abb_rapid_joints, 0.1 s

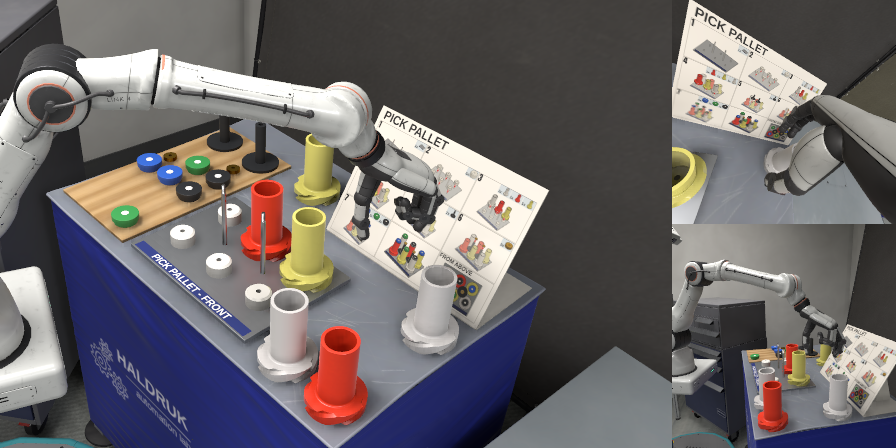R joints 15 26 76 1 50 -37, 774 -129 218, -1 1 -100, 100 2 -1, 85, tips 21 13 177, 34 119 178, 9 120 178, -14 58 93, -31 56 84. Torso joints 462. Base. Camera 166 -1123 1053, 36 72 -59, 91 -41 6
MoveAbsJ [14.9,26.5,76.1,1.4,49.9,-36.6], vmax, fine, tool0;
g_MoveTo 85.2;
Set_thumb [21.0,13.1,176.6];
Set_index [33.9,119.3,178.1];
Set_middle [9.1,119.8,177.9];
Set_ring [-14.2,57.6,93.4];
Set_little [-30.7,55.8,84.1];
Set_torso [461.8];
Set_base [0.0,0.0,0.0];

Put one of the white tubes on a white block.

MoveAbsJ [16.1,32.0,68.0,-5.3,50.9,-26.6], vmax, fine, tool0;
g_MoveTo 85.6;
Set_thumb [21.1,12.3,176.6];
Set_index [33.9,119.5,178.1];
Set_middle [9.1,120.0,177.9];
Set_ring [-14.3,57.6,93.2];
Set_little [-30.4,55.9,84.7];
